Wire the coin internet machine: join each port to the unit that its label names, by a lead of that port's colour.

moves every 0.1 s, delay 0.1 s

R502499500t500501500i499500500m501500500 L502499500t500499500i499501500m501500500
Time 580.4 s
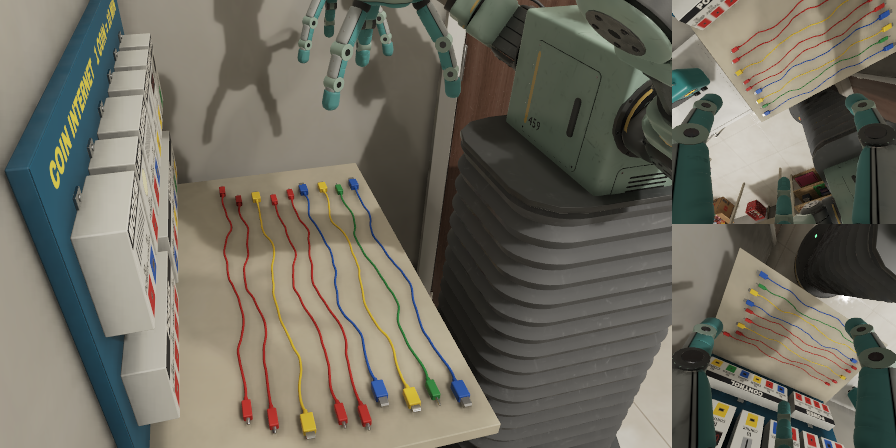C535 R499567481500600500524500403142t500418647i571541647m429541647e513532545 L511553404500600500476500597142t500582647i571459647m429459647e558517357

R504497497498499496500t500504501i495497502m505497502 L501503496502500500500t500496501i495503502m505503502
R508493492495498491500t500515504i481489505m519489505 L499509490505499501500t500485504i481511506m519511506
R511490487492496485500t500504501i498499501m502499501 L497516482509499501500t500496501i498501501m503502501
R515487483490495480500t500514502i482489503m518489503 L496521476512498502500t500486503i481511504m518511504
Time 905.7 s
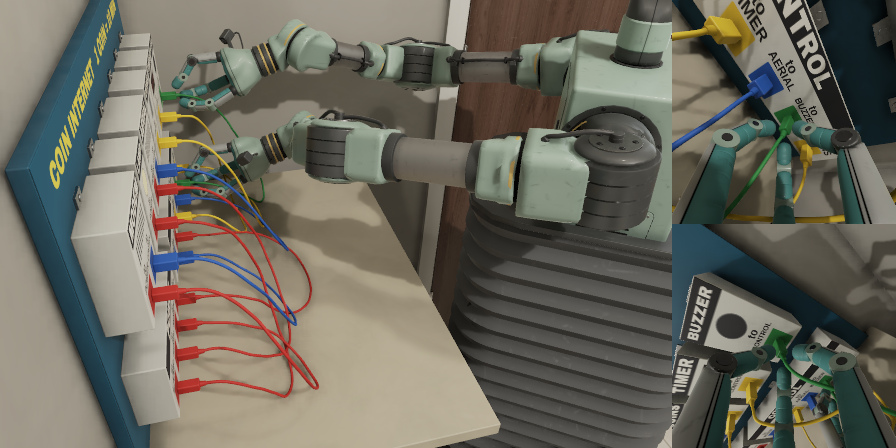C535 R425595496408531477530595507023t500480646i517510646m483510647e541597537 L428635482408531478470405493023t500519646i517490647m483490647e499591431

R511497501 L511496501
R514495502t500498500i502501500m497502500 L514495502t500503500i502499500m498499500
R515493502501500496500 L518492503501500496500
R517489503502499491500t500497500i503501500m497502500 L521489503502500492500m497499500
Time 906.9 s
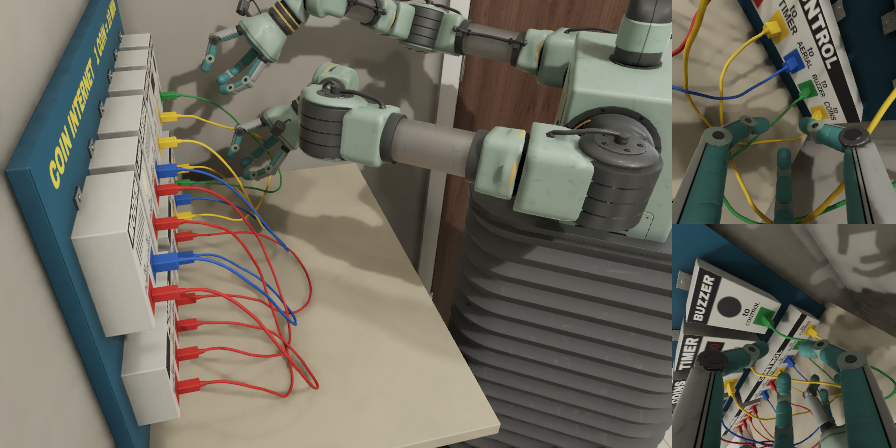C535 R443588499425563481561578515042t500471647i525515646m475515647e544576544 L453628488424562481440421485040t500529647i524486647m476486647e497579429

R542499482502519494500 L559496500501500494500i503498500
R535502482501518498500 L552497498500500496500
R526503483500516499500 L543497496500500496500
R519503485500513500500 L534497495m501500500
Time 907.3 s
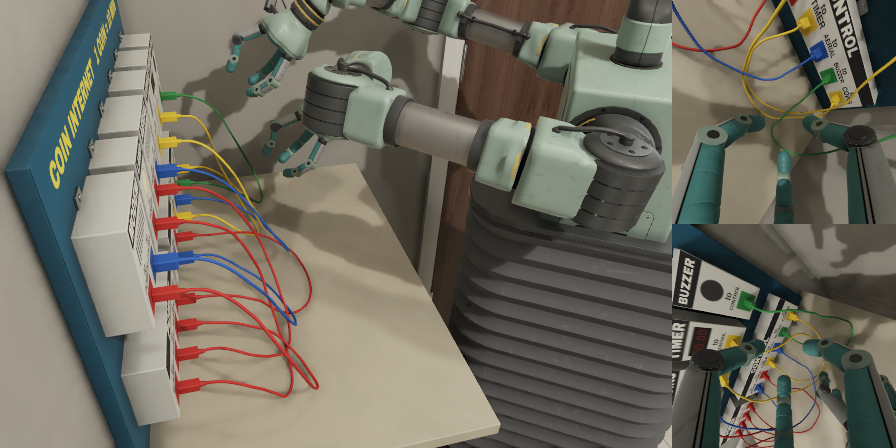C535 R457588495429570496570571505050t500467647i528516646m472516647e546567545 L471626489429568483434427483050t500533647i528484647m471483647e499571432

R512502488 L523497495
R507500492500505500500
L507498497500500499500
hold
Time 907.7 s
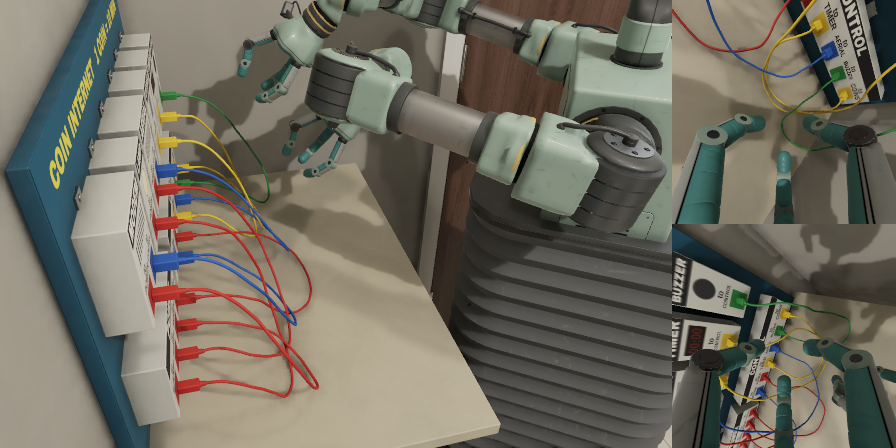C535 R461589492429570504570571497050t500467647i529517646m471517647e545564543 L480626488431570483432429483049t500533647i528484647m472483647e501566433

hold
L501498499
hold
hold
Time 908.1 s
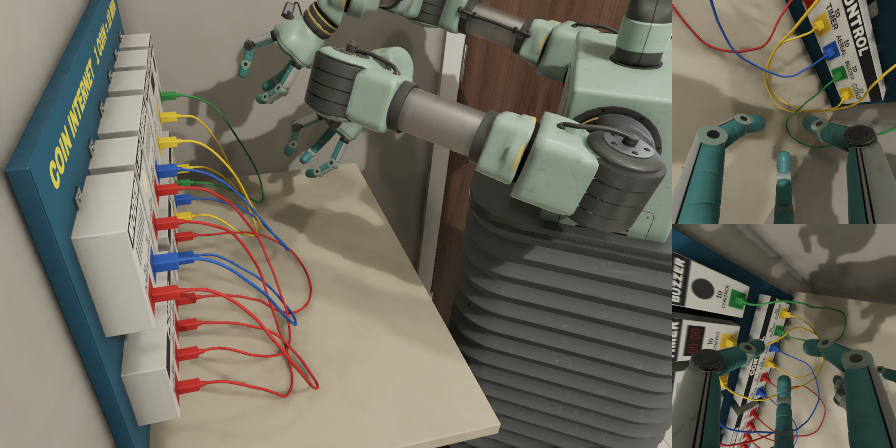C535 R461589492429571504570571496050t500467647i529517646m471517647e545564542 L480626488431571483431429483049t500533647i528484647m472483647e501566433

hold
L500498499
hold
hold
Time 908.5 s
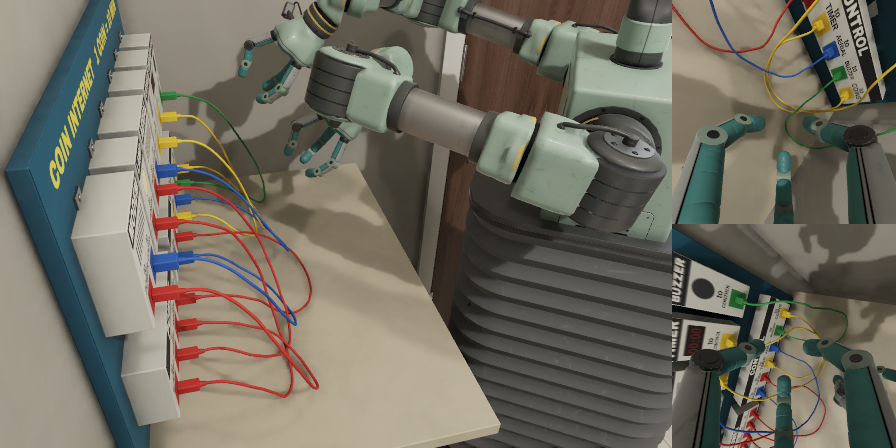C535 R461589492429571504570571496050t500467647i529517646m471517647e545564542 L480626488431571483431429483049t500533647i528484647m472483647e501566433

hold
hold
L501499499
hold
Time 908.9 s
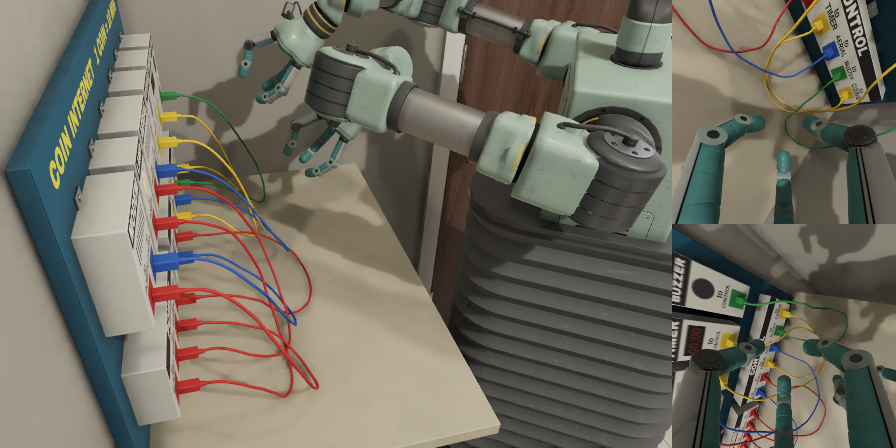C535 R461589492429571504570571496050t500467647i529517646m471517647e545564542 L480626488431571483431429483049t500533647i528484647m472483647e501566433

hold
hold
hold
hold
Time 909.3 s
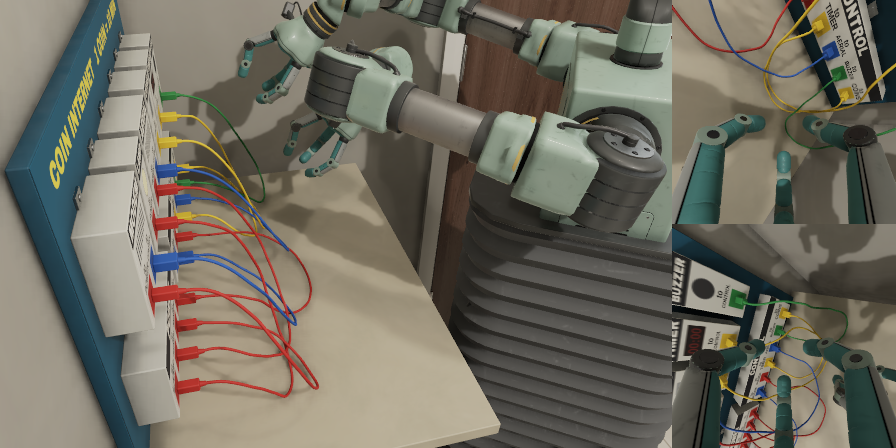C535 R461589492429571504570571496050t500467647i529517646m471517647e545564542 L480626488431571483431429483049t500533647i528484647m472483647e501566433

done
